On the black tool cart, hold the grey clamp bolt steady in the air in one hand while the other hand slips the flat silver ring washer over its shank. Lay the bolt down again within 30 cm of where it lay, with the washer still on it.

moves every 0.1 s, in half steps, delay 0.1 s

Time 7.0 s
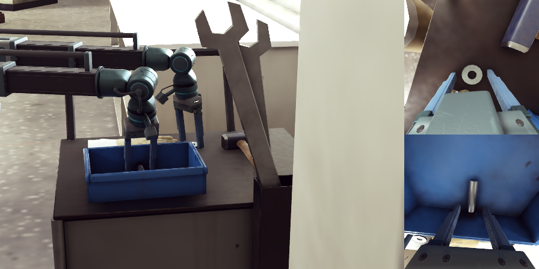C518 R462652652492596528403500474050e442592638 L493654707509599507564500423070e463592707

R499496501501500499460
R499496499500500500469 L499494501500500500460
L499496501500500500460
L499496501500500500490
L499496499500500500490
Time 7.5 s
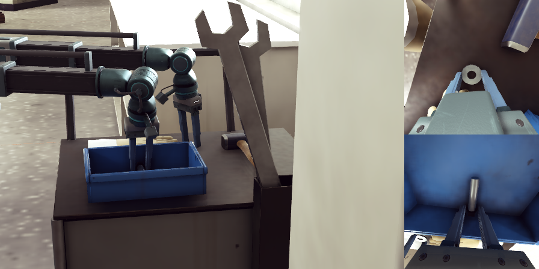C518 R462652652493596528403500475027e442592639 L493654707509599507564500423043e463592707

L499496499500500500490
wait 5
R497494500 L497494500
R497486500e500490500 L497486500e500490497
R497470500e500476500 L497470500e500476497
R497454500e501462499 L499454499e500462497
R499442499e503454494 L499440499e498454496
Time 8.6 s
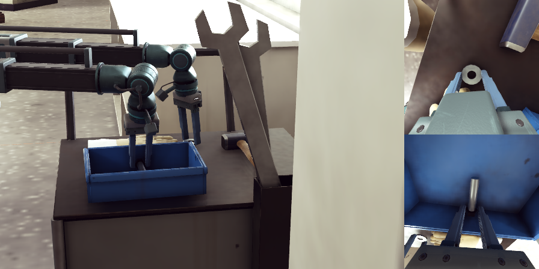C518 R462649653492596528403500475028e442589639 L493651707509599507564500423043e463589707

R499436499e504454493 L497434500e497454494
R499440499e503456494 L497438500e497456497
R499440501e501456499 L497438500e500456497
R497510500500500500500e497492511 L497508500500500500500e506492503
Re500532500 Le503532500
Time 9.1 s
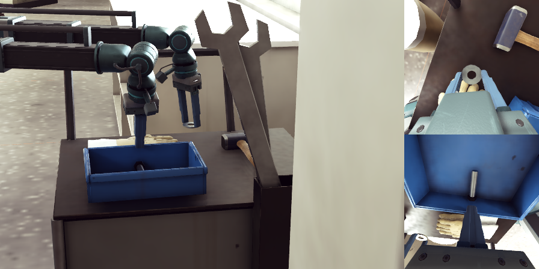C518 R462636652492595529403500475000e442577638 L493639707509599508564500423043e463577707

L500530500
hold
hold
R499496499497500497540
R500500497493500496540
